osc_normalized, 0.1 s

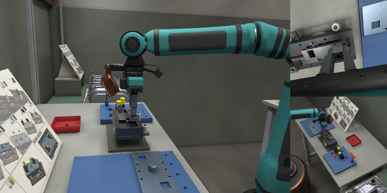R 542 -4 1010, 0 0 -100, -26 96 0, 19. Camera 450 753 1241, 7 -97 -23, -100 -8 3

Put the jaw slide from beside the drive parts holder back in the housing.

[0.001, -0.001, -0.015, 0.000, 0.000, 0.000, 0.99]
